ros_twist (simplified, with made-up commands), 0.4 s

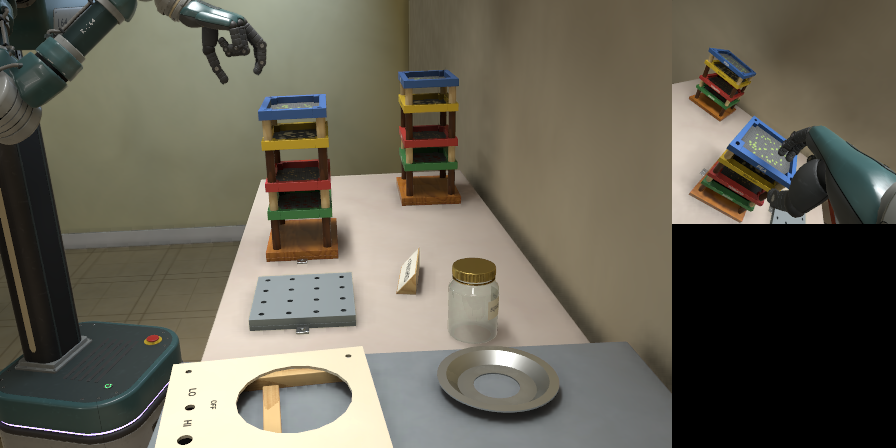R 559 -171 338, 22 6 -97, 94 25 23, 48, tips 14 16 125, 24 79 125, 6 78 126, -10 40 66, -21 40 59. Base. Camera 1020 -1312 469, -24 91 -33, 97 24 -4

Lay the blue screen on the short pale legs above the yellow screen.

twist: {linear: {x: -0.066, y: -0.033, z: 0.027}, angular: {x: 0.00, y: 0.00, z: 0.00}}
gripper: {position: 0.049}
thumb: {thumb_x: 0.000, thumb_y: 0.000, thumb_z: 0.000}
index: {index_x: 0.000, index_y: 0.000, index_z: 0.000}
middle: {middle_x: 0.000, middle_y: 0.000, middle_z: 0.000}
ring: {ring_x: 0.000, ring_y: 0.000, ring_z: 0.000}
little: {little_x: -0.001, little_y: -0.003, little_z: 0.002}
cmd_vel: {linear: {x: 0.000, y: 0.000}, angular: {z: 0.000}}
